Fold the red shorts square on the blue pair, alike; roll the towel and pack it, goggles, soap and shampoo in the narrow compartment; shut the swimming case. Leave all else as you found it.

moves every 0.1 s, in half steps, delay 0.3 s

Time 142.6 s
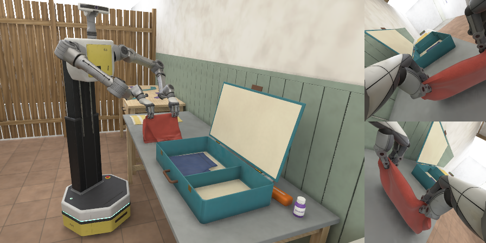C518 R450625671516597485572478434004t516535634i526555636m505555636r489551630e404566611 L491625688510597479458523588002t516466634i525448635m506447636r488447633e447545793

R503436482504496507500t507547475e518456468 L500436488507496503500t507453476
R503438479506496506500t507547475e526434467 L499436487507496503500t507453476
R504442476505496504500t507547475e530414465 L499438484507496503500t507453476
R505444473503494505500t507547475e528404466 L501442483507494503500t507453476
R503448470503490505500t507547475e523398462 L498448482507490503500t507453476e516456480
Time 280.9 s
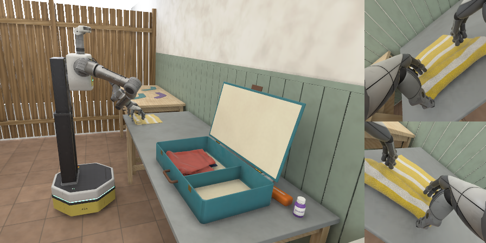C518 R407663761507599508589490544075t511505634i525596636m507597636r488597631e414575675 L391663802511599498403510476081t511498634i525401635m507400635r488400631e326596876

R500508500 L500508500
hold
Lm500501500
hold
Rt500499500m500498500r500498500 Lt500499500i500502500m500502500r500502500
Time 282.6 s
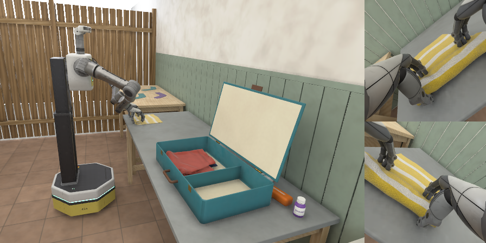C518 R409666762510599510589487544059t512508634i525585636m507581636r488582631e413577675 L393666803514599498403513477056t512487634i525415635m506414635r488415631e325597875

R504500502t501505500i500494500m500494500r500495500 L506500501t501496500i500505500m500505500r500505500
R506498501t501506500i500494500m500494500r500495500 L504498502t501496500i500505500m500505500r500505500
R506498501501500502500t501506500i500494500m500494500r500495500 L504498502t501496500i500505500m500505500r500505500
R504498502499500503500t501506500i500494500m500494500r500495500 L504498502498500501500t501496500i500505500m500505500r500505500
R504496502498500504500t501507500i500493500m500494500r500495500 L506498501499500503500t501496500i500505500m500505500r500505500
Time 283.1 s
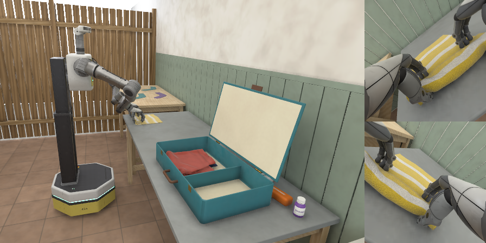C518 R411666763511599510589486544044t513514634i525576636m507572636r488574631e413577675 L395666803514599498404514477043t513481634i525422635m506422635r488423631e326597875

R504496502498500504500t501506500i500493499m500494499r500495500 L506496501500500504500t501496500i500505500m500505500r500505500
R506498501498500504500t501507500i500493499m500493499r500495500 L504496502500500504500t501496500i500506500m500505500r500505500
R506498501499500506500t501507500i500494500m500494500r500495500 L504496502499500506500t501496500i500506500m500505500r500505500
R506496501497500507500t501507500i500495500m500494500r500494500 L506498501499498506500t501496501i500506500m500505500r500505500
R506496501495502508500t501507500i500494500m500494499r500494500 L506498501499498506500t501495501i500506500m500505500r500505500
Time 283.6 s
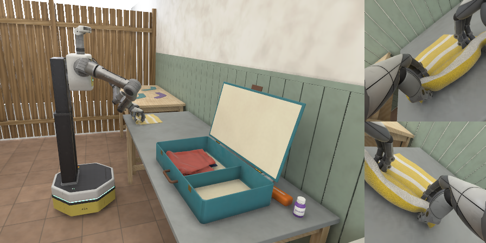C518 R412666763508599509589489544028t514521634i525567635m507564636r488567632e414575676 L397666804512599498403511477032t514477634i525428636m506429635r488430631e327596875

R507496503495502510500t501508500i500493500m500492499r500494500 L506496501498500508500t501495500i499507500m500506500r500506500
R507498503493500511500t501509500i500493500r500494500e510474512 L507496503497500511500t501492500i499507500m500506500r500506500
R507498500494502513500t501504500i500492499m499492499r500494500 L507498503497498514500t501492499i500508499m500506499r500506500
R506498501496504512500t501508499i499495499m499495498r500494499 L507498503495498515500t501492499i500509499m500507499r500506500e522478501
R504498500498502508500t503526493i497487495m499490495 L504498502496498512500t501496499i500509499m500507499r500506499
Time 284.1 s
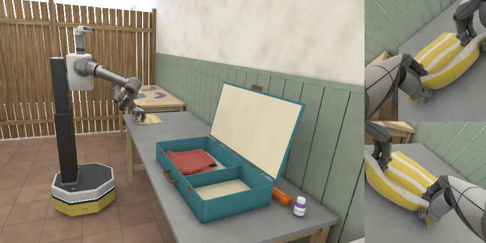C518 R414666764499600505590498544016t515527635i525560637m507558637r488559632e416571678 L398666804505600496403504476020t515473635i525436636m507436636r488438632e330593875

Rt506543483i494479490m499486492 L501498502497498507500i499505499m500507499r500506499
R499498498t508553474i493473485m498482490 L500498500i499502499m500508499
R497498499498502501500t507551475i492475486 L500498500499500503500i499500499m500508499
R502496499494504513500t507550475i492475487 L501496502497496514500t503475494i497512496m499506496
R504494500491506527500t507550475i492474486m497481490 L502494503490492525500t505458485i495521491m498511493
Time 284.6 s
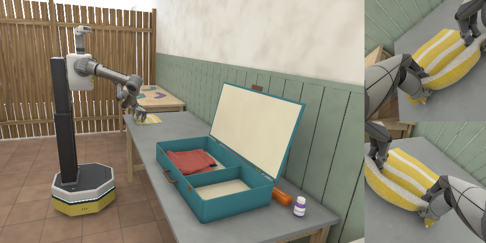C518 R415665764492600503590506543008t515530635i526553635m510556637r488554632e417568678 L400666805495600492404494474015t514474635i525445636m507443637r488447632e333590876

R506492499490508532500t507551475e513450525 L505492504486492530500t508446475i493527486m498514491
R504492500490510532500t508552474 L505492504487492532500t507448475i493526486
R504492500490510532500t508552474 L503492505487492532500t507449475m499515492
R504492500488508534500t508552474 L502494503488492534500t508448474m496516492e535466492
R504492500488508534500t508552474 L505494504490492532500t508448474
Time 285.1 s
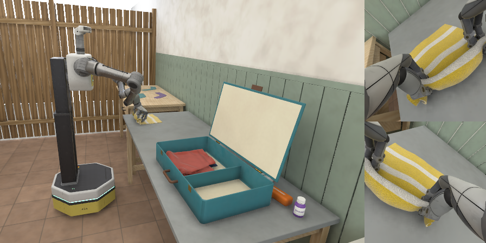C518 R415665764473596497589526537007t515530635i526553635m506556637r488553632e419559683 L400665805478596484408474471008t515470635i525448635m508445636r488447631e338583875

R506494501488508534500t508552474 L505494504489492531500t508448474m500516491
R506496501488506534500t508552474 L505496504487494532500t508447474m498516491
R506496501490506532500t508553474e501480547 L505496504487494532500t508447474
R504496500490506532500t508553474 L505498504487494532500t508447473
R504498500490506532500t508553474 L505498504487494532500t508447473m497516491
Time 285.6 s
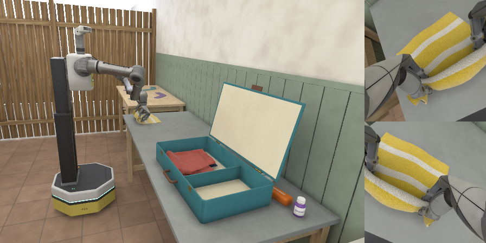C518 R416663764444582492579556526007t515530635i525552635m506555637r488553631e421550692 L400663805452583470423444469007t515470635i525449635m506446636r488447632e346577873

R503500498490506532500t508553473 L504500502487494532500t508447473
R503500501491504531500t508553473 L504500502488496529500t508447473
R499500498494502520500t508553473 L503498501490498518500t508446473
Rt508553473 Lt508446473
Rt508553473 L496498500501500502500t508446473
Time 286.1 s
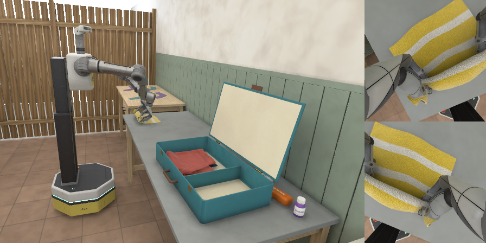C518 R416662764421561489559579516007t515530636i525552635m506555637r488553631e420555699 L401663805433560457445421475006t515470635i525449635m507446636r488447631e352577867

Rt508553473 Lt508446473
R499498498t508553473 Lt508446473
Rt508553473 Lt508446473
Rt508553473 L499498498t508446473
Rt508553473 Lt508446473
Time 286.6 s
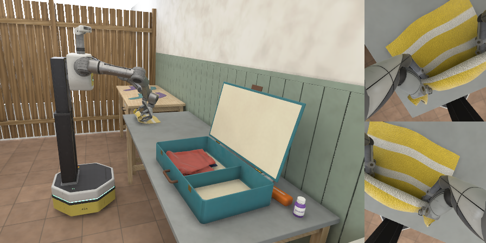C518 R416662764418556489555582515007t515530636i525552635m506555637r488553631e420556700 L401662805430556456449417476006t515470635i525449635m507447636r488447631e353577866

Rt508553473 L497498499t508446473
Rt508553473 Lt508446473
R499496498499500498500t507552475i492476487m499484491 L498498501501500497500t507448475i493523487m498515492
R500494500503498489500t505539485i496488494m500493494r500505501 L500492500505502490500t505461485i496512494m498506496r500495500
R503492501504496481500t502515496i500508501m500507499r500509500 L503492501510504482500t502485496i500493500m500492499r500491500
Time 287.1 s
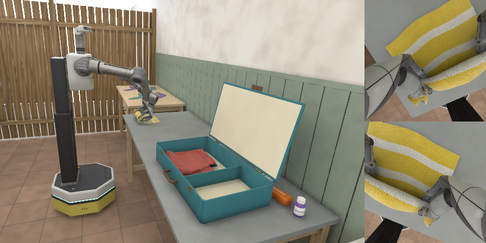C518 R416662764418556489555582515007t515530636i525552635m506555637r488553631e420556700 L401662805430556456449417476006t515470636i525449635m507446636r488447631e353577866

R506498501507496474500t500502499i499511500m500513499r500513500 L508498502511504476500t500499499i501487501m501486500r500487500
R509504504508496471500t500499499i499515499m499512499r501510499e502476503 L509506504512506474500t500501499i504483500m501487499r501489499e495494510
R509504504510494470500t500497499i498511498m499508498r500511500e502478503 L508504502512506471500t500503499i502490498m500491498r500491500
R509498504509494469500t500498499i499509498m500504499r500505500e502482499 L508498502512506471500i502494497m500494498
R507496503509496469500t500499500i500502500m501500500e500490486 L506496501511504469500i500501499r500498500
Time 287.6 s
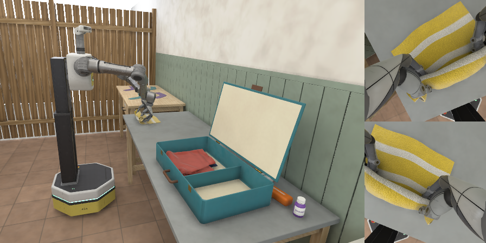C518 R418663765430571489568570520018t516533635i525566636m507568636r489565631e421549699 L403663806440571463435430472019t516468634i524432637m507432636r489434631e351575869

R501496502510496475500t500503500i501500500m500501500r500498500 L504496500511504472500t500497500i499500501r500502500
R498498501508496486500t501513497i500494499m500497499r500497500 Lt501487497i498506500m500504500r500503500
Rt502523493i499489497m500495498 L499500498t503474492i498513497m499508499
Rt502524491i499487497m500493498 L500500500500500500500t503468487i498518494m499510498
Rt501517494i499491498 Lt502478491i499513496r500501500
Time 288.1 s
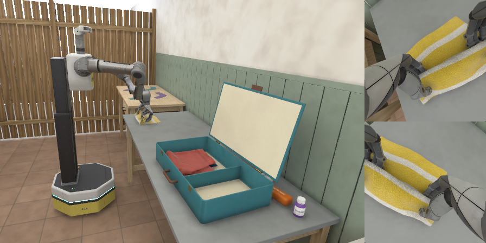C518 R421663766450586492582550528020t516535633i525572634m506572635r489569631e421547695 L406663807457586473419450469021t516465633i525429635m507427634r489431631e347575872

Rt500512496i499494499m499496499r500499500 L497498499t501486495i499509497m500505499r500502500
R502498499502498492500t500509497i499496499m500498500r500501500e500504504 L503498501502502492500t500490496i499507498m500503499r500501500
R511496503506496480500t498497500i500502500m500502500r500505500 L511496503508506479500t498502500i500500499m500497500r500495500
R513496506510494470500t497485502i501508501m500507501r500509500 L512496504511508472500t497515502i501492501m500492501r500490500
R508500505511492469500t497482502i501509501m500508501r500509500 L510498501512508471500t497519502i501491501m500491501r500490500
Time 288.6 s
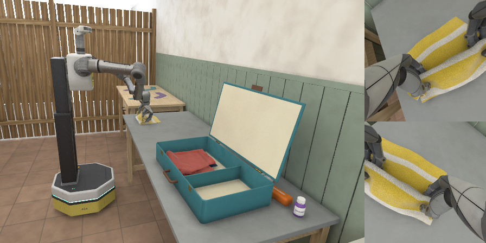C518 R422663766452587493583548529011t517542632i524568634m506570635r489568631e421547695 L407663807459587474418452469010t517457632i524432635m506431634r489433632e346576873

R503502501510492470500t497483501i500508501m500506500 L504502500512508471500t497518502i501491501
R500502500510492470500t499493500i500503500 L502502499512508471500t499508500i500496500e482522502
R498500501510492470500 L499500498512508471500t500502500i500499500
R497500499511492472500t500501500e493534481 L496498498511508472500
R499500498506494480500 L496500498507504481500t500499500i500501500
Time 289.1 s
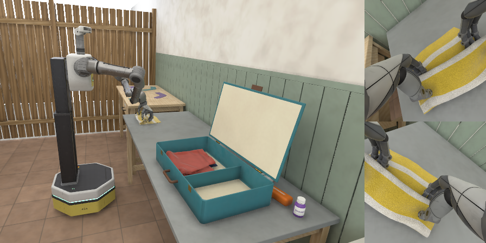C518 R426664768482598499590517539040t514522634i525578635m507579635r489579631e420556687 L411664809485598489405482472040t514478634i525421635m506422635r488422632e342581874

R499500498504498491500 L497500499504502491500
L498500501501500497500
L500500500
hold
hold
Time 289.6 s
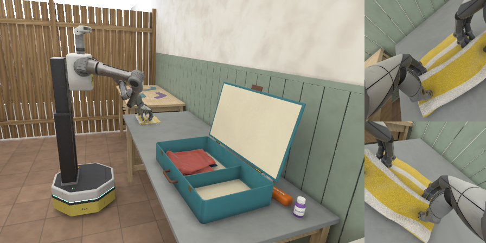C518 R426664768494600503590505543039t514523634i525578635m507579635r489579631e419561684 L411664809497600494403495475039t514477634i525422635m506421635r488422632e338585875

R497500499501500497500t500501500m500499500r500498500 L497500499501500497500t500499500i500502500m500502500r500502500
R497502499501498494500t501505500i500496500m500496500r500495500 L497502499501502494500t501495500i500505500m500505500r500505500
R497502499501498494500t501508500i500493500m500492500r500492500 L500500500501502494500t501492500i500508500m500508500r500509500
R499500498501500494500t502510500i500490500m500490500r500490500 L500500500502502496500t502490500i500510500m500510500r500510500
Rt502510500i500489500m500489500r500490500 L499500498502500496500t502489500i500511500m500511500r500506500
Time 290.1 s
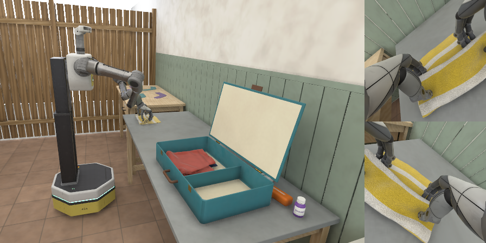C518 R426664768496600503590502543034t514526634i525576635m507576635r489575631e419562684 L411664809499600494403497475033t514474634i525425636m506425635r488425632e337586875

R499500498502500499500t500506498i500497499m500498499r500496500 L497500499501500497500i500506500m500505500r500506500
Rt502524492i498488496m500493498r500496500 Lt501496500i500504500m500504500
Rt505539482i497479491m499489495r500497500 Lt500498499m500502499r500504500
R498498501t505539480i497477491m499487495 Lt502482494i498511496m500507497r500506499
Rt504535481 Lt504469488i497518493m500510496r500507499
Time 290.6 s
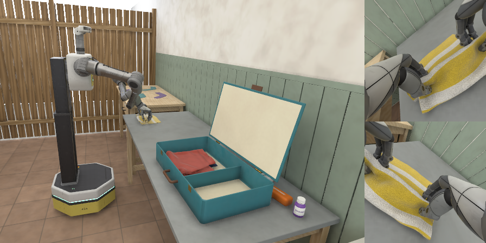C518 R426664768498600504590500543013t517537633i525565634m507567634r489565632e419563683 L411664809501600495403500476016t516467635i525435636m506434636r488435632e337587875

Rt504535481i497478490m500488495r500498500 L499498498t504469487i497517493m500510496
R499496498t504534481i498477490m500487495r500498500 L499496498t503474489i498515494m500508497r500503500
R499488498496502509500t504532483i499478491r500498500 L500486500498498508500t502477491i498513495m500506497
R499478498493504519500t503529486i497480492m499488496r500498500 L500476500495496518500t502480493i498512496m499506498
R497472499492504521500t503527488i492485494m499488496r500497500 L497474499490494522500t501483494i498511496m499505498r500502500
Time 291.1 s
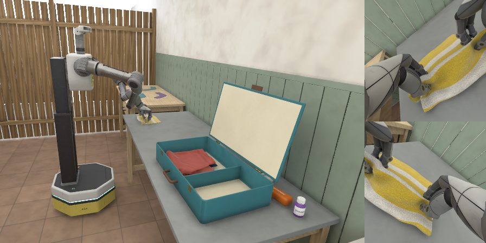C518 R426664768497600504590501543005t517543632i529563634m507566635r489561632e419563683 L411664809500600495403499476007t517461633i525439635m507438635r488442631e337587875

R496474498493506523500t502522491i496485495m499490497 L494476499489494524500t501487496i499509497e525458503
R493478497492508524500t502519493i498486496m500492497 L493476500490494525500t501490497i499507498m500504499r500502500
R491480496491508527500t501517494i499488496r500498499e506448529 L492478498490492525500t501492498i499505499m500503500
R487482494492508529500t501514496i499491497m500494498 L488482496490492525500t500494499i499504499m500502500
R483482492490508530500t501511497i499493498m500495499 L482484495489492528500t501494499i499503499
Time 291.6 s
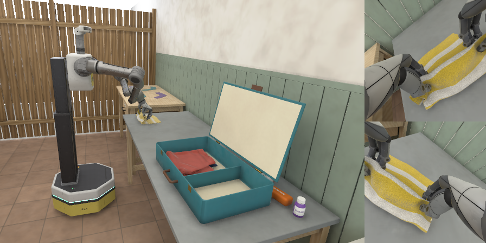C518 R425658768478597499590521538007t517541633i524563635m506564635r489559632e421552686 L410658809481597486407478472008t516463634i525439635m506439635r488444632e342577876

R480486491489506528500t501508498i499495498m500496499 L479486492490492530500t501494499r500501500
R478490490489506528500t500507498i499495499r500499500 L477490493489494528500t501495499
R478498490491506527500t500506498i499496499m500497499 L479496492488494526500i500502500
R480504491490506525500t500505499i499497499r500499500 L479504492490494525500t501495499
R480512491492504524500t500505499i500497499r500499500e499500529 L479512492492496524500
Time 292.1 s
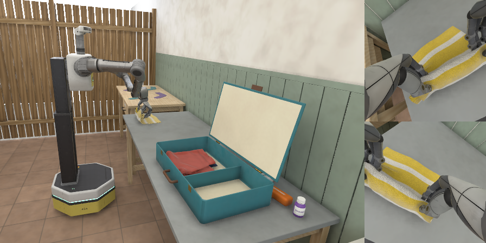C518 R419655766452587493583548529009t516538634i525563636m506563635r489558631e421540692 L405655807459587474418452469009t516465635i524440635m506439635r488445632e346571875

R479518492492504521500t501504499e500510526 L480518494490498522500r500501500e511502488
R481518493493504519500i500498500m500498500 L482518495493498519500
R485516495495502515500 L485516495494498513500t501495499
R487518494496502512500 L487518494495498510500
R490516495496502509500r500499500 L491516496496498509500
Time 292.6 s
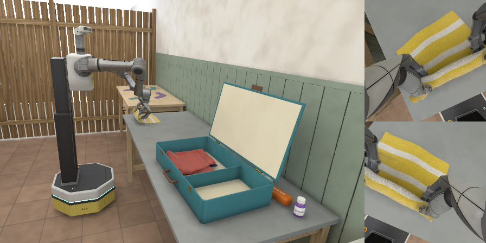C518 R414658764434574490571567522010t516536635i525562636m506562635r489557631e421540698 L399658805443574465431433471010t516465635i525439636m506440635r488445632e348571873

R491516496499500506500 L491516496498498508500
R492514495499500503500 L494514499
R496508498499500503500t501505499 L494508499m500501500
hold
hold
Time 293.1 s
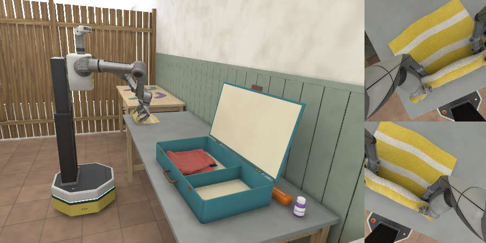C518 R411663763428568489566573519010t516536635i525562636m506562636r489556632e421546699 L396663804437568461438427473010t516465635i525440636m506440635r488445632e349574871

Li500502499r500501499
R499498498501500497500 L499498498
R500496500503498489500t500503499i500501499m500501499r500503500 L502498499504502491500t500497499i500499500m500498500r500497500
R502496499504498481500t500498499i500505499m500505499r500510500 L503496501508504483500t500501499i500494500m500493500r500490500
R503496501507496477500t499495499i500508500m500508500r500509499e500484500 L503494501510504478500t499504499i500491500m500491500r500489500
